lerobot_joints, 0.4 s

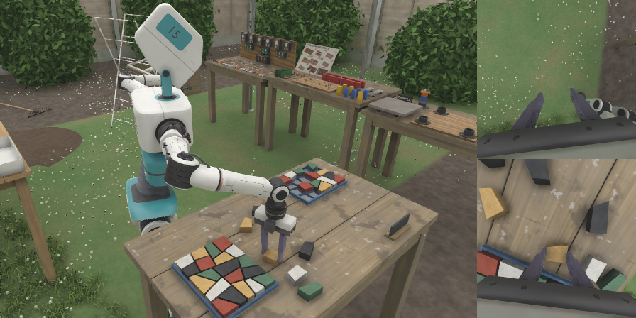R joints 45 104 -64 100 -83 70 140, 299 -577 33, 0 0 -100, 61 -79 0, 50. L joints 81 115 -88 101 -88 83 15, 222 625 70, 0 0 -100, 49 -87 0, 68. Torso joints 369. Base. Camera -124 -1388 873, 30 83 -47, 94 -34 1
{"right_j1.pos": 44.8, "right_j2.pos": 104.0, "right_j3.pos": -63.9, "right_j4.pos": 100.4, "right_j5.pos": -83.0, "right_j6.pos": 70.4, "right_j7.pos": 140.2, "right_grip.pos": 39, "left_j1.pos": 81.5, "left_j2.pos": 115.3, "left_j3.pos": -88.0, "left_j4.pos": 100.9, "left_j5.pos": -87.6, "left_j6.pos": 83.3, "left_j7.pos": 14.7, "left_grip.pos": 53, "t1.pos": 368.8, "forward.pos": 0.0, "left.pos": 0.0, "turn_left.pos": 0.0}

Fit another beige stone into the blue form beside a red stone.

{"right_j1.pos": 47.1, "right_j2.pos": 102.5, "right_j3.pos": -54.9, "right_j4.pos": 102.9, "right_j5.pos": -83.1, "right_j6.pos": 81.1, "right_j7.pos": 135.0, "right_grip.pos": 31, "left_j1.pos": 81.4, "left_j2.pos": 115.3, "left_j3.pos": -88.1, "left_j4.pos": 100.8, "left_j5.pos": -87.6, "left_j6.pos": 83.3, "left_j7.pos": 14.7, "left_grip.pos": 53, "t1.pos": 368.9, "forward.pos": 0.1, "left.pos": 0.1, "turn_left.pos": 0.0}
